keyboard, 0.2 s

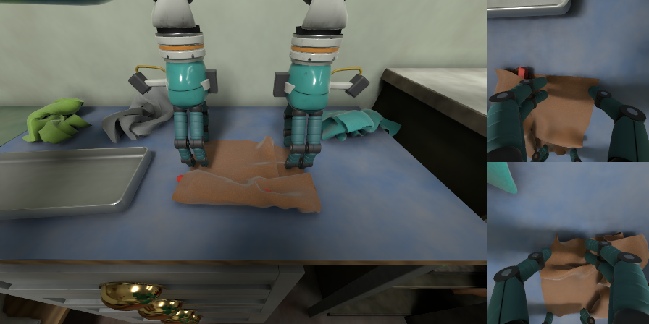R 91 205 253, 1 100 -5, 0 -5 -100, 50, tips 0 -34 145, 12 33 146, -12 33 146. L -81 205 264, 0 100 -6, 0 6 100, 63, tips 0 40 145, 12 -39 146, -12 -39 147. Base. Head 0 43. Camera 1049, 0 68 73, 100 0 0

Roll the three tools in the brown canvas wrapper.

R> f4 z3 thumb 0 -6 1 index 0 4 1 middle 0 4 1 L> f5
